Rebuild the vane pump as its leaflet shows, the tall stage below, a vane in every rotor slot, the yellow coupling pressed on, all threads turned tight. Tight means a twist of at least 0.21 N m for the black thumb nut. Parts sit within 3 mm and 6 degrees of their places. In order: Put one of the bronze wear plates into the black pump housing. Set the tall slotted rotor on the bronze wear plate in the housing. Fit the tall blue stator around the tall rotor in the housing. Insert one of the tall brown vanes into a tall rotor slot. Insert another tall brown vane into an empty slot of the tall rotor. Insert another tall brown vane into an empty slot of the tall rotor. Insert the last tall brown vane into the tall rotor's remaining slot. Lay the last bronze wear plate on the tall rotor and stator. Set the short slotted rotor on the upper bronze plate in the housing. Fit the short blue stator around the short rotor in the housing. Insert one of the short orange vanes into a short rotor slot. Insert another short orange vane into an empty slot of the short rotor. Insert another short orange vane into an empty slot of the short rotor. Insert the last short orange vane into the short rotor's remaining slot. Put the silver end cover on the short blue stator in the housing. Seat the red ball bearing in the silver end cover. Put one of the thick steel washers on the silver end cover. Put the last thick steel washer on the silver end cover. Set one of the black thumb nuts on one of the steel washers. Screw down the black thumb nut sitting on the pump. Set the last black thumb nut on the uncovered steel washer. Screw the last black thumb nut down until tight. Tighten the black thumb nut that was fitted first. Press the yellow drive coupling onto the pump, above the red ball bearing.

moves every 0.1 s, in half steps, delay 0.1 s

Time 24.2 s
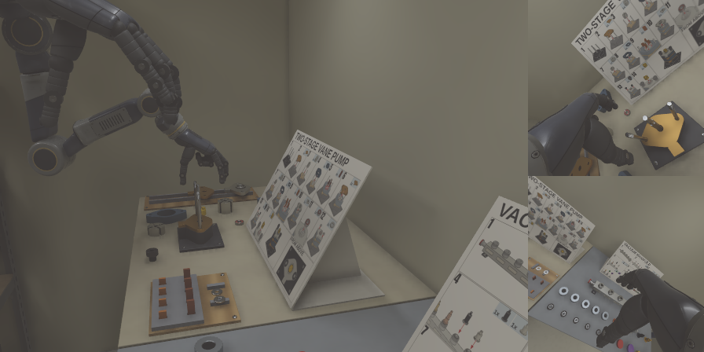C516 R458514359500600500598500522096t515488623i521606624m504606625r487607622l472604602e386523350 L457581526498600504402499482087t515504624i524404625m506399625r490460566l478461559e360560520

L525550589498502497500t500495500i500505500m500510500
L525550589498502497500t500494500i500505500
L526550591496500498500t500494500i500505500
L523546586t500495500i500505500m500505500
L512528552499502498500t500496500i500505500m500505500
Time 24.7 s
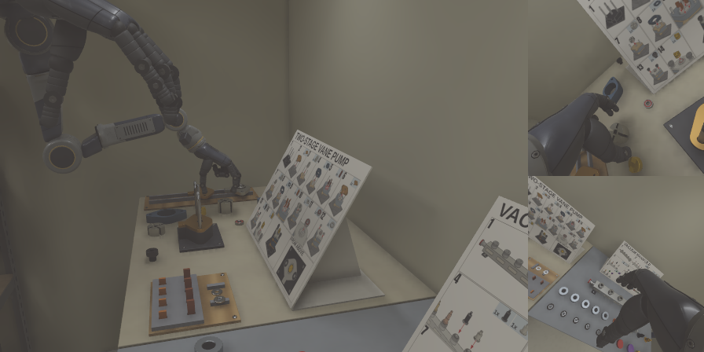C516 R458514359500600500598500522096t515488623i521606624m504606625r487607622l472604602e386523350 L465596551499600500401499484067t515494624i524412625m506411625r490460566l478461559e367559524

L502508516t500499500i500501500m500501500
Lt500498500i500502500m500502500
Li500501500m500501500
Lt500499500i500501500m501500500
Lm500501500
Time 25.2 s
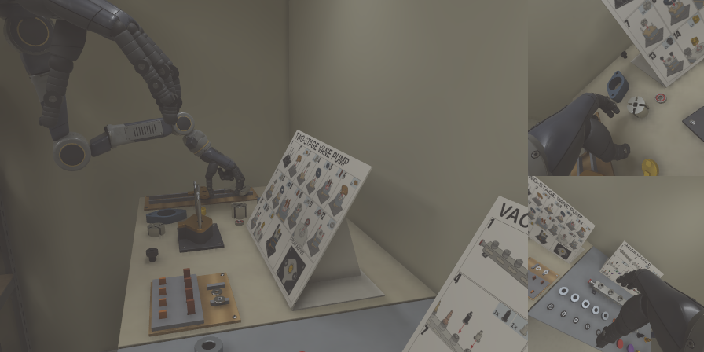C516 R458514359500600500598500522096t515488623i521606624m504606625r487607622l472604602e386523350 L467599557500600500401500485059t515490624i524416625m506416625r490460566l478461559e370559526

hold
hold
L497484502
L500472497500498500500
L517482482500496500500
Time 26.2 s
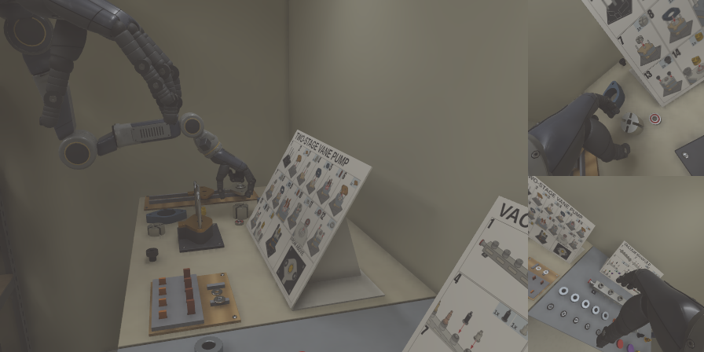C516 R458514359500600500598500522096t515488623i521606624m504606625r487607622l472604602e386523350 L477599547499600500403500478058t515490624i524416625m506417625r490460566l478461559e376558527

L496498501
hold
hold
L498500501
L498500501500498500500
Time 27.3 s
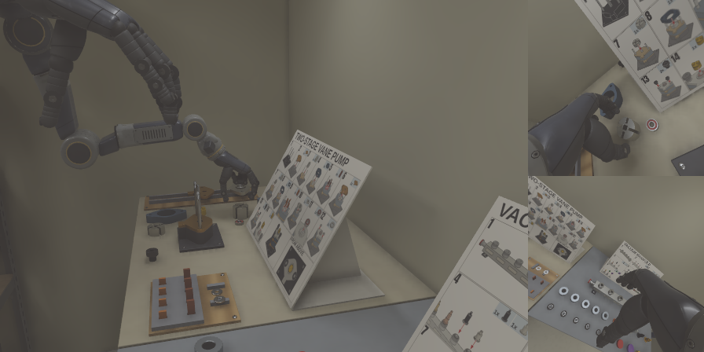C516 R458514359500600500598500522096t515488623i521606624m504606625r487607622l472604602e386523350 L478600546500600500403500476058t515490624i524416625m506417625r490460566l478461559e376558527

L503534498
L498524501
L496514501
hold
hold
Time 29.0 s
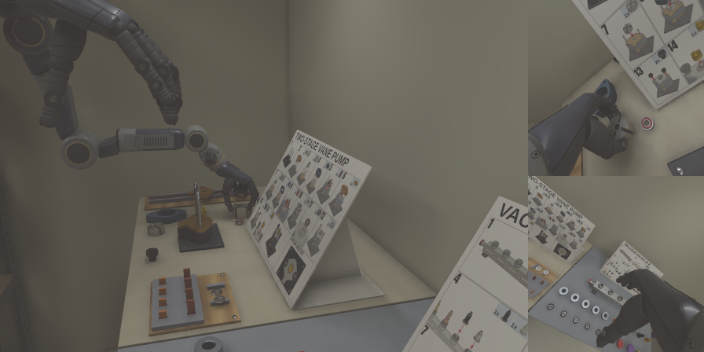C516 R458514359500600500598500522096t515488623i521606624m504606625r487607622l472604602e386523350 L479607545500600500403500477038t515480624i524426625m506426625r490460562l479461556e376558526

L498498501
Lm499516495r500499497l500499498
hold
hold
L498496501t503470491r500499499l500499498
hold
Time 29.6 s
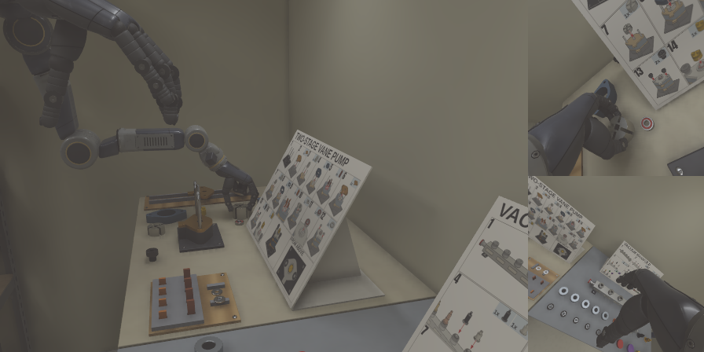C516 R458514359500600500598500522096t515488623i521606624m504606625r487607622l472604602e386523350 L479607545500600500403500477038t515480624i524427625m505427625r490459557l478459552e376558526

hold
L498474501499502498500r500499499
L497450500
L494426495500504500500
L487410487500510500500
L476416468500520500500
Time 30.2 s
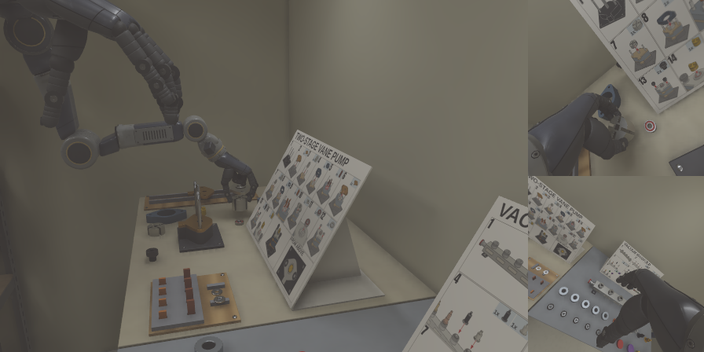C516 R458514359500600500598500522096t515488623i521606624m504606625r487607622l472604602e386523350 L478597544500600500402500478038t515480624i524427625m505427625r490458556l478459551e376558527

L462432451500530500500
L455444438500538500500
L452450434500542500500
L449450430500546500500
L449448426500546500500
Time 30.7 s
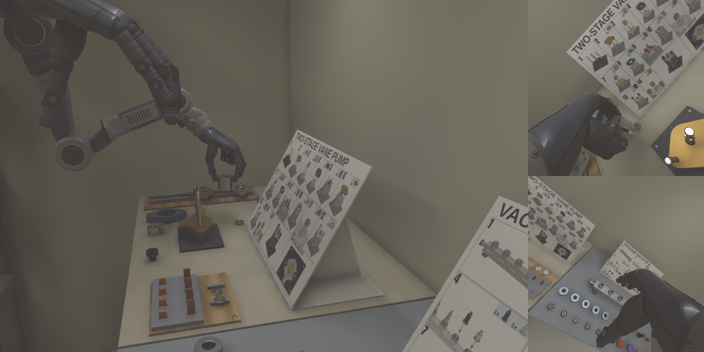C516 R458514359500600500598500522096t515488623i521606624m504606625r487607622l472604602e386523350 L469579530501600500400501508038t515480624i524427625m505427625r490458556l478459551e372559525

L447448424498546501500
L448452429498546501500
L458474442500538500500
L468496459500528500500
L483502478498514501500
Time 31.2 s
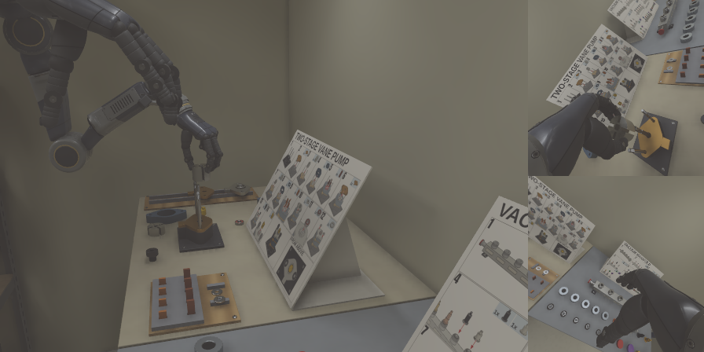C516 R458514359500600500598500522096t515488623i521606624m504606625r487607622l472604602e386523350 L456568511501600501412500547038t515480624i524427625m505427625r490458556l478459551e370559524

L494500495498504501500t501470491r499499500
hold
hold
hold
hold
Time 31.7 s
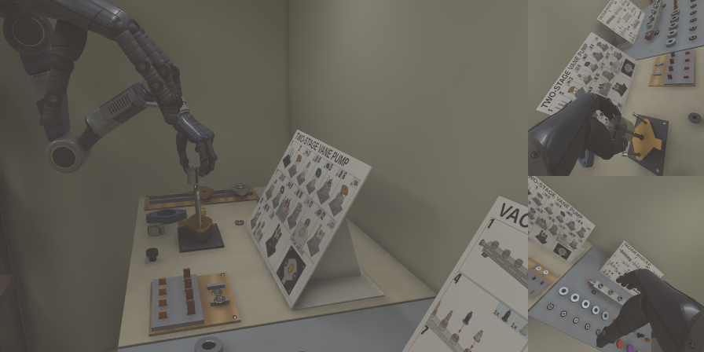C516 R458514359500600500598500522096t515488623i521606624m504606625r487607622l472604602e386523350 L454568508500600500415500553038t515480624i524427625m505427625r489457556l478459551e369559524

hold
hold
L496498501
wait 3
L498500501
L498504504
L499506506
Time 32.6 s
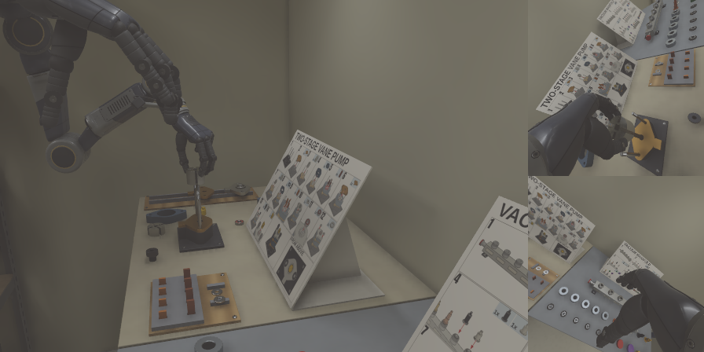C516 R458514359500600500598500522096t515488623i521606624m504606625r487607622l472604602e386523350 L454569508500600500415500553038t515480624i524427625m505427625r489457556l478459551e369559523

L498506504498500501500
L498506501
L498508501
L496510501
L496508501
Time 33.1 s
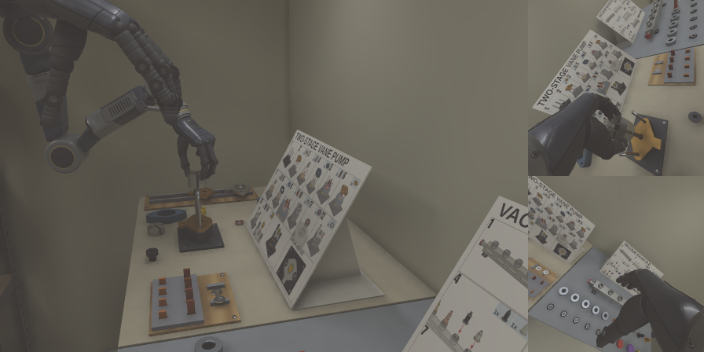C516 R458514359500600500598500522096t515488623i521606624m504606625r487607622l472604602e386523350 L455572508499600499415500553038t514480624i524427625m505427625r489457556l478459551e368559523

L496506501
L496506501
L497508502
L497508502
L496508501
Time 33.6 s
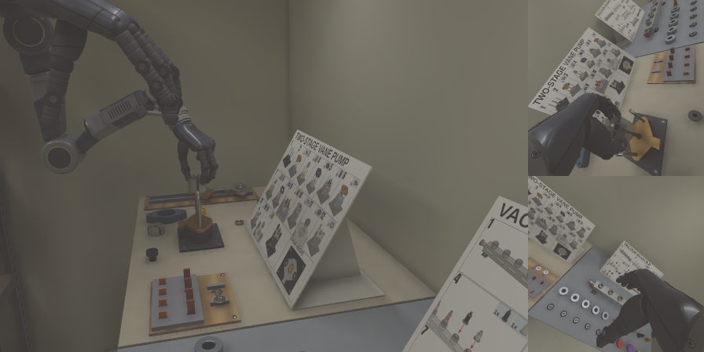C516 R458514359500600500598500522096t515488623i521606624m504606625r487607622l472604602e386523350 L455574508499600500415500553038t514480624i524427625m505427625r489457556l478459551e367560522

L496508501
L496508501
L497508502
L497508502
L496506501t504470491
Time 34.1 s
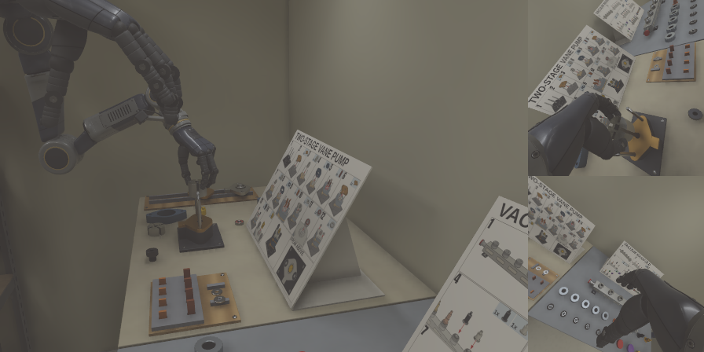C516 R458514359500600500598500522096t515488623i521606624m504606625r487607622l472604602e386523350 L455577508499600500415500553038t514480624i524427625m505427625r489457556l478459551e365560522

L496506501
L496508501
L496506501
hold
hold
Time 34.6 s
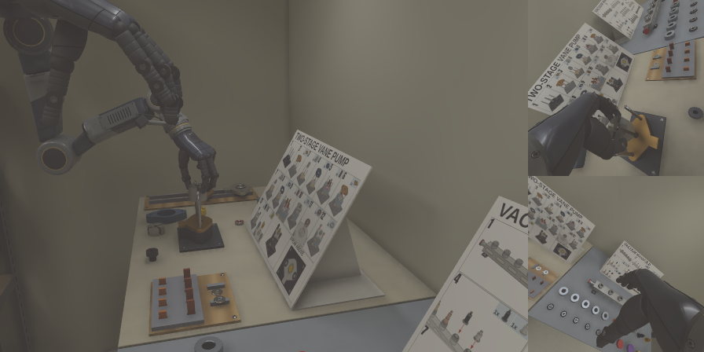C516 R459514359500600500598500522096t515488623i521606624m504606625r487607622l472604602e386523350 L455580508500600500415500553038t514480624i524427625m505427625r489457556l478459551e364560521

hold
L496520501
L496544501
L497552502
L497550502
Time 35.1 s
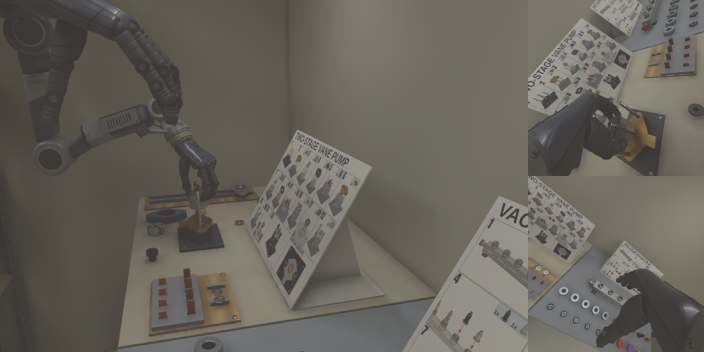C516 R458514359500600500598500522096t515488623i521606624m504606625r487607622l472604602e386523350 L455587508499600500415500553038t514480624i524427625m505427625r489457556l478459551e362560520

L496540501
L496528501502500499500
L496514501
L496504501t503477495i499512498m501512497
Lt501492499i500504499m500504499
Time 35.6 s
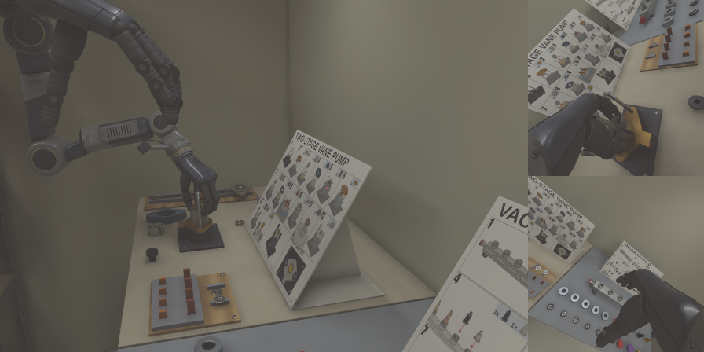C516 R458514359500600500598500522096t515488623i521606624m504606625r487607622l472604602e386523350 L455595508500600500415500553038t515480624i524427625m505427625r489457556l478459551e359560519

Lt500501500i500499500m500499500
Lt500502500i500498500m499498500
Lt500503500i500497500m500497500
Lt500504500i500496500m500497500
Lt500506500i500494500m501494500r500502503l500501504
Lt500504500i500497500m501496500r501503504l500501503
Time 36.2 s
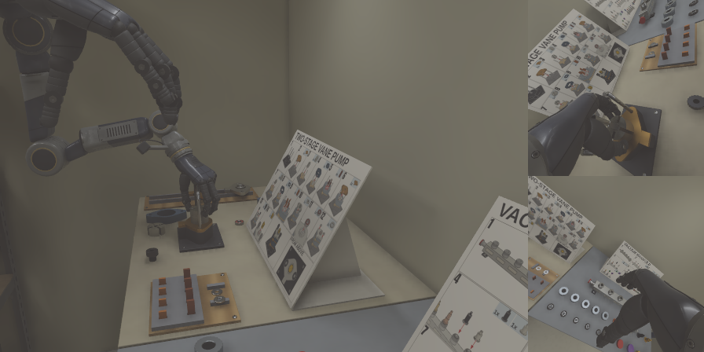C516 R458514359500600500598500522096t515488623i521606624m504606625r487607622l472604602e386523350 L454595508500600500415500553047t515485624i524422625m505422626r489457556l478459551e359560519

Lr500502506l501502505
Ll501500503
Lr500500503l500500503
Lr500500502l500500503
Lr500500502l500500502
Lt500499500r500500502
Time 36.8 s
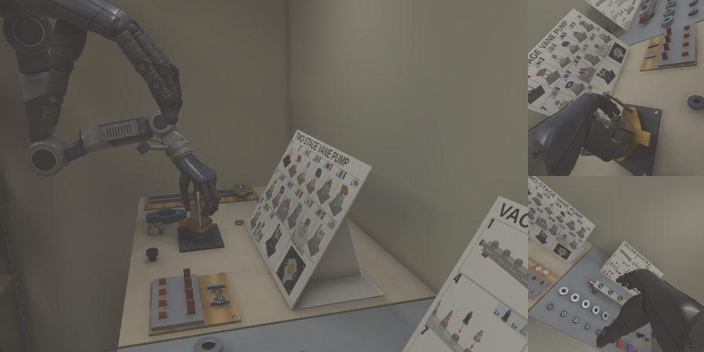C516 R458514359500600500598500522096t515488623i521606624m504606625r487607622l472604602e386523350 L454595508500600500415500553053t515488624i524419625m506419626r490460564l478460558e359560519

Lr500500502l501500501
L498492501
L498454501
L498414501l500501501
L498398501
L499404506t500501500i500498500m500499499
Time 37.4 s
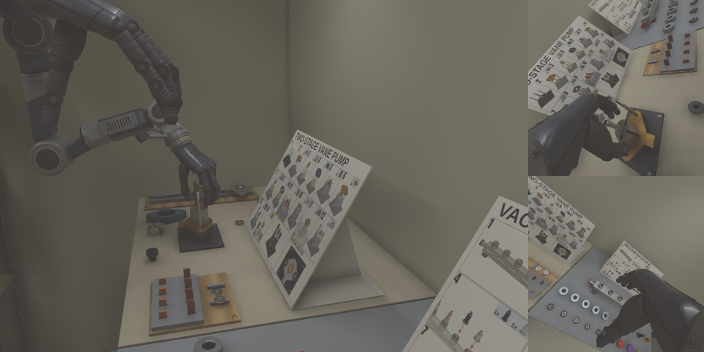C516 R458514359500600500598500522096t515488623i521606624m504606625r487607622l472604602e386523350 L454585508500600500415500553053t515487624i524419625m506419626r490460566l479461559e362560520

L515438519497488502500
L532480536493474500500t500504500i500496500m500497500
L550514552490464500500
L561534564490456500500t500504500i500497500m500497500e517496515
L565540566489452498500t500503500i500497500m500497500
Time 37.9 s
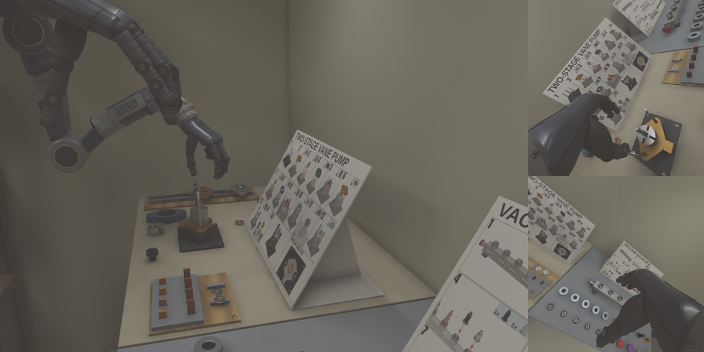C516 R458514359500600500598500522096t515488623i521606624m504606625r487607622l472604602e386523350 L462573515500600496407501537059t515490624i524416625m506416625r490460566l478461560e371559524

L565542569490450497500t501504500i500497500m500496500
L565542569490450497500t501504500i500496500m500496500
L567542567490450497500t500504500m500497500
L567542567490450497500t500504500i500496500m500496500
L564542567490450497500t500504500i500497500m500496500
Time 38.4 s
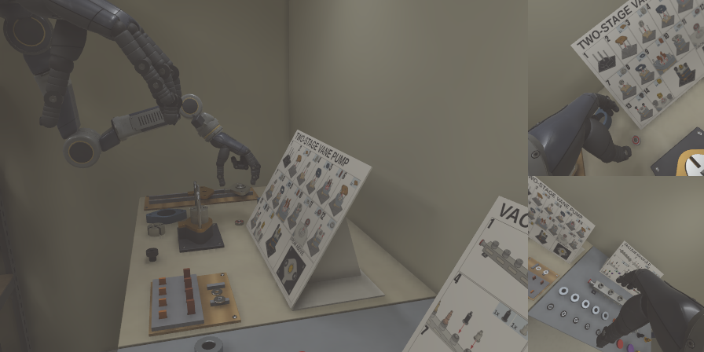C516 R458514359500600500598500522096t515488623i521606624m504606625r487607622l472604602e386523350 L481585533504599487400503491069t515495624i524411625m506411625r490460566l478461560e379557528

L564542567490450497500t500504500i500496500m500496500
L565544566490450497500t500504500i500496500m500496500
L567544567490450497500t500504500i500496500m500496500
L560538562490454497500
L535522539496472498500
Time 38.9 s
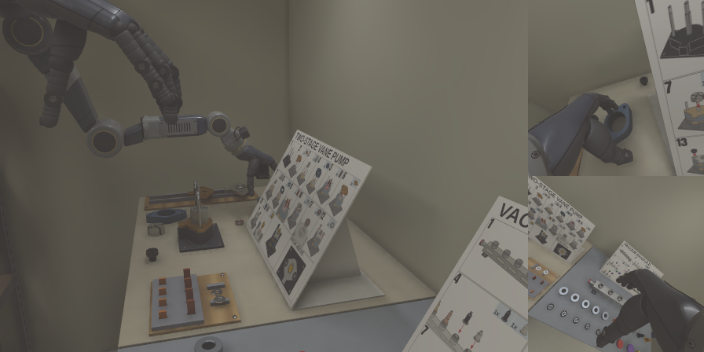C516 R458514359500600500598500522096t515488623i521606624m504606625r487607622l472604602e386523350 L500597551513597480416501446081t515502624i524405626m506405625r490460566l478461560e394550531

L510506513
L497500502
hold
hold
hold
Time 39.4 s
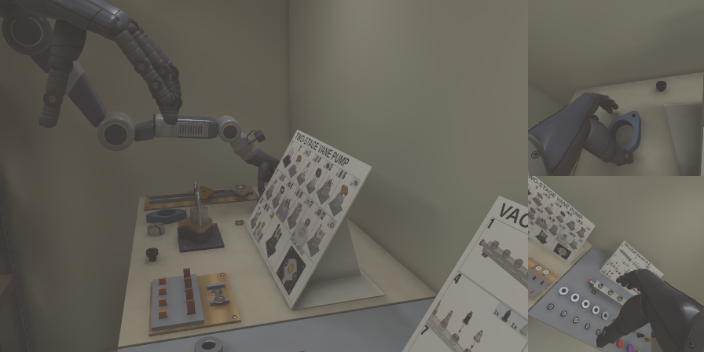C516 R458514359500600500598500522096t515488623i521606624m504606625r487607622l472604602e386523350 L505599556516597481423500436084t515503624i524404626m506404625r490460566l478461560e399547532

hold
hold
L497516502
L494532502
L496534501499500498500
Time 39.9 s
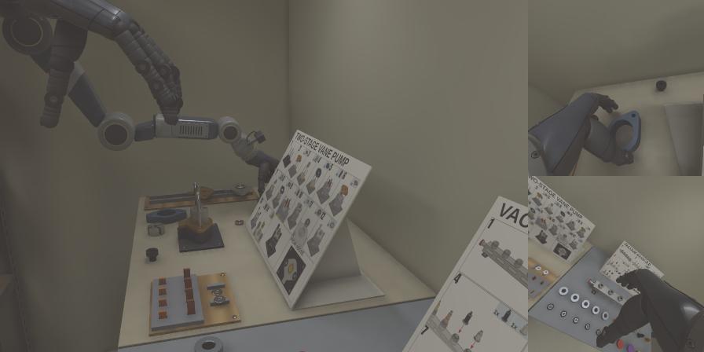C516 R458514359500600500598500522096t515488623i521606624m504606625r487607622l472604602e386523350 L505601556516597481423500436084t515503624i524404626m506404625r490460566l478461560e399547532

L498526501
L498512501
hold
hold
hold
L497500502t500492500i500508500m500508500
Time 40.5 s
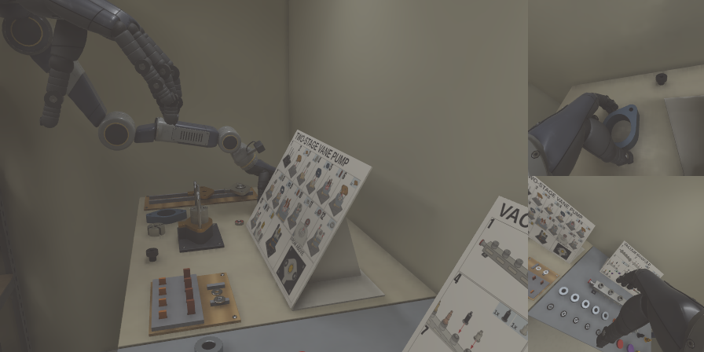C516 R458514359500600500598500522096t515488623i521606624m504606625r487607622l472604602e386523350 L505607556517597480423500436084t515503624i524404626m506404625r490460566l478461560e399547532

Lt500488500i500511500m500512500
Lt500488500i500511500m500512500
Li500511500m500511500
Lt501484500i499507500m500506499r500500499l501499498
Lt502465495i498515499m500514497r500500497l501500497
Lt504450489i498522498m499520495l501500497
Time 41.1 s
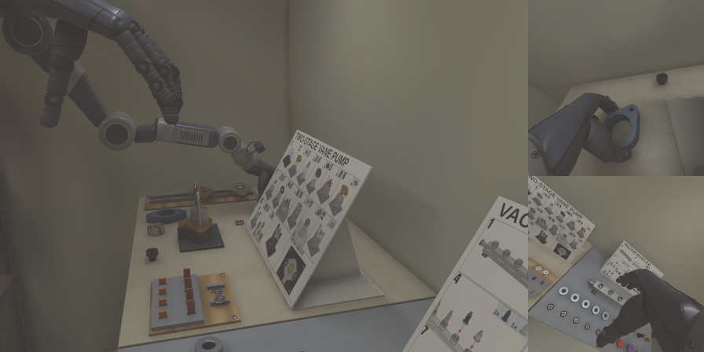C516 R458514359500600500598500522096t515488623i521606624m504606625r487607622l472604602e386523350 L505607556517597480423500436066t515495624i524414626m506414626r490460565l479461559e399547532

Lr500500497l501500497
L498498501t504451487i498526496m500524494r500500497
Ll500500498
Lr500500497l500500498
hold
L498498501500500500500r500499497l500499498
L498486501
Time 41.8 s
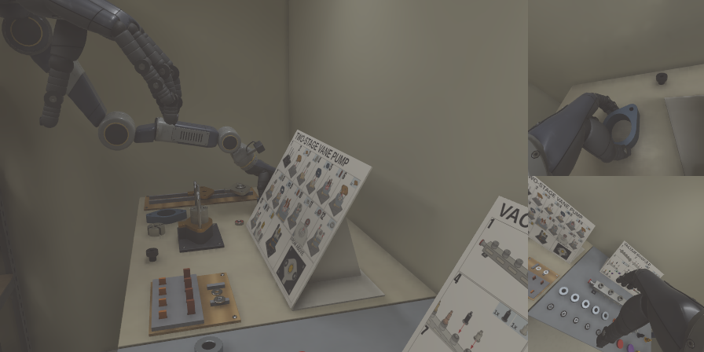C516 R458514359500600500598500522096t515488623i521606624m504606625r487607622l472604602e386523350 L504607556517597480423500436064t515493625i524414626m506414625r490460559l479461554e399547532

L498464501
L501432502i497525497r500499498l500499498
L498402501t505453488i497524497m499523495
L484390489499508498500t505455489i498523497m500522495r500499499
L464400470499518498500t505456489r499498499l500499500
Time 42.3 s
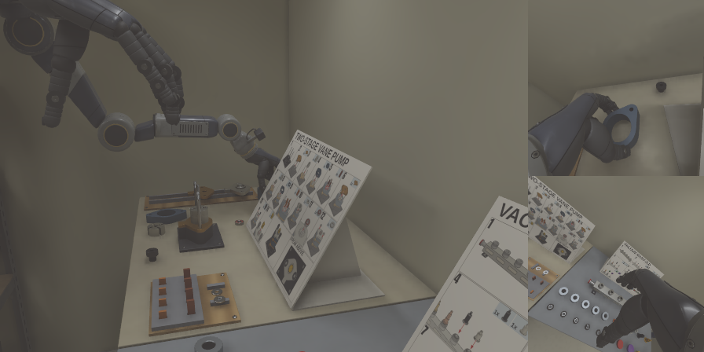C516 R459514360500600500598500522096t515488623i521606624m504606625r487607622l472604602e386523350 L505596556516597480423500436064t514493625i524413626m506414625r490459557l478459551e398548532

L446424453500528500500t505456490m500521495l500499500
L436446443500534500500t505457490i498522497
L431460437500538500500
L426466433500542500500
L425468431498542501500t505454489i498524497m500522495
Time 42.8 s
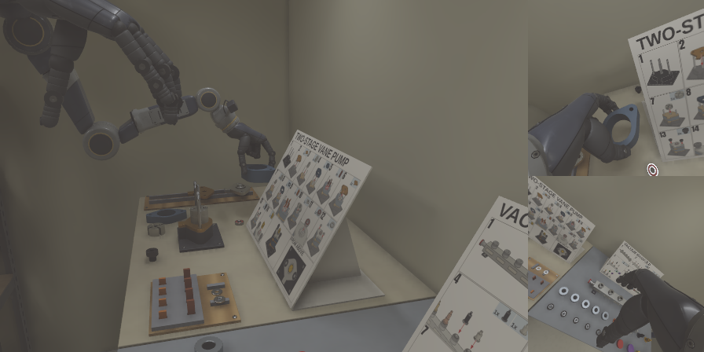C516 R458514359500600500598500522096t515488623i521606624m504606625r487607622l472604602e386523350 L490577543511597477409500458064t515493625i524413625m506414625r490457556l478458551e388554529

L424468430498542501500
L425470429500542500500
L425470429499542498500
L424470430497542500500t504456489i498523497m500521495
L424468430498542501500
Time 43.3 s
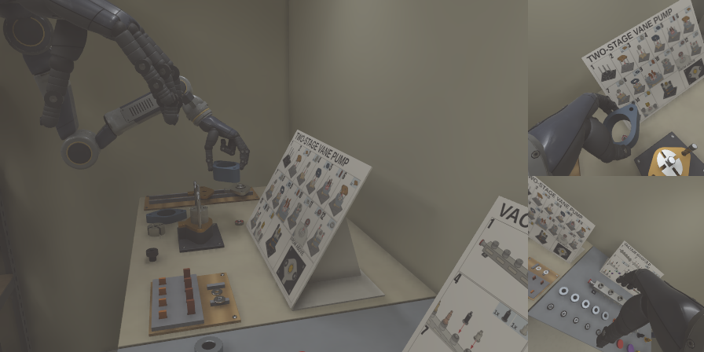C516 R458514359500600500598500522096t515488623i521606624m504606625r487607622l472604602e386523350 L470570523502597475400501496064t515493625i524413625m506414625r490457556l478458551e376558525

L433480438498538501500t504457490i498522497
L448502452498528501500t505455489i498524497m500522495
L467510470498518501500
L484504489t504457490i498522497m500521495
hold
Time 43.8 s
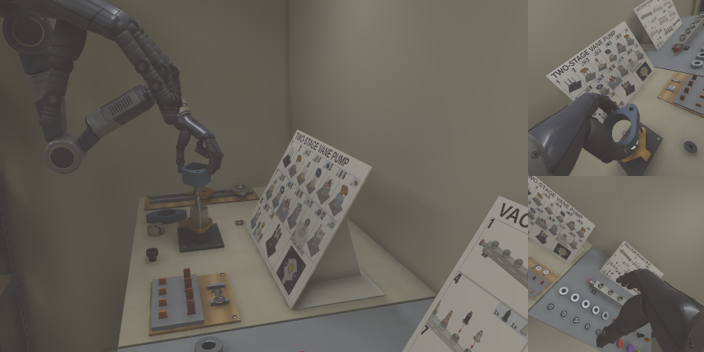C516 R458514359500600500598500522096t515488623i521606624m504606625r487607622l472604602e386523350 L454568508494597475403500525064t515493625i524413625m506414625r490457556l478458551e368560522

hold
Lt504458491i498522498m500520496
hold
hold
L497496502
L498500504501500502500
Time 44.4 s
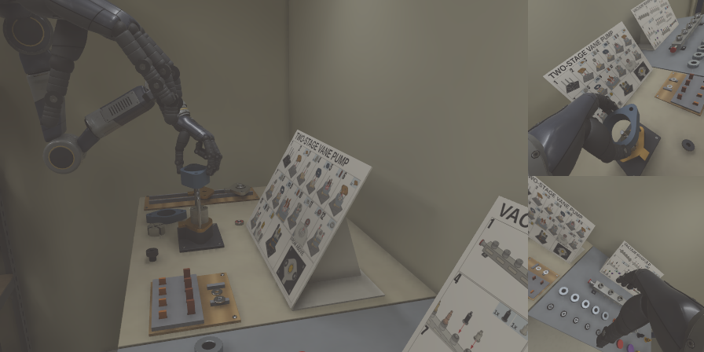C516 R458514359500600500598500522096t515488623i521606624m504606625r487607622l472604602e386523350 L454569508493597475403500526064t515493625i524413625m506414625r490457556l478458551e367560522

L499504506502500503500
L498506504
L497506502
L497506502
L497504502
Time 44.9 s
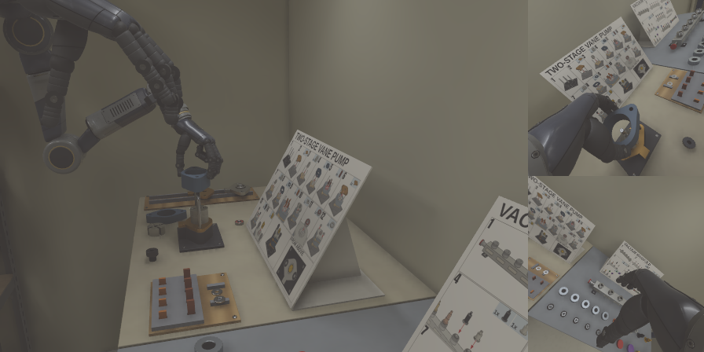C516 R459514359500600500598500522096t515488623i521606624m504606625r487607622l472604602e386523350 L454571509491597476403498526064t515493625i524413625m506414625r490457556l478458551e367560522

L498504501
L498502501
L497498502
L497496502t503457490m500521495
hold
